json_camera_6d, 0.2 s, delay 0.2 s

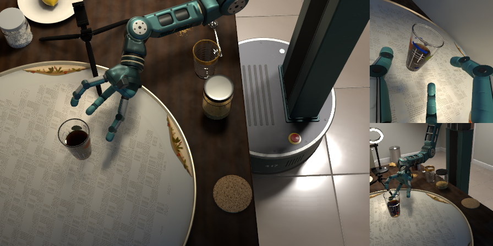R -243 -27 1340, -72 69 5, -64 -70 32, 100, tips 0 -88 152, 44 25 153, -32 18 152. Camera 1294, 0 -42 -91
{"arm": {"position": [-0.243, -0.027, 1.340], "rotation": [-0.259, -0.197, -0.946, -0.642, -0.696, 0.321], "gripper": 0.100, "thumb": [0.000, -0.088, 0.152], "index": [0.044, 0.025, 0.153], "middle": [-0.032, 0.018, 0.152]}}

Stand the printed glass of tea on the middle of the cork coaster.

{"arm": {"position": [-0.254, -0.003, 1.349], "rotation": [-0.260, -0.197, -0.945, -0.642, -0.696, 0.322], "gripper": 0.100, "thumb": [0.000, -0.087, 0.151], "index": [0.044, 0.026, 0.153], "middle": [-0.032, 0.018, 0.153]}}
